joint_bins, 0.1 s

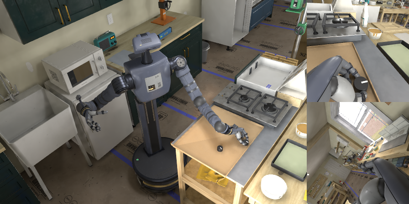R joints -39 31 78 133 112 -47 59, 327 -441 1259, 67 74 7, 74 -67 -1, 96, tips 15 -12 123, 21 106 124, 4 106 125, -13 107 122, -28 104 102. L joints 33 11 -17 69 -33 -89 132, 659 372 885, 60 23 -77, 35 -93 0, 20, tips 15 -22 124, 15 -68 125, 6 -44 67, -10 -40 59, -21 -40 53. Torso joints 755. Base. Camera 1506 -578 2269, -72 29 -63, 45 89 -11

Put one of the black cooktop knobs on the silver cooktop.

128 128 128 128 128 128 128 255 128 128 128 128 128 128 128 128 128 128 128 128 128 128 128 129 128 129 133 128 124 124 13 128 128 128 128 128 128 128 128 128 128 128 128 128 128 128 128 128 128 128
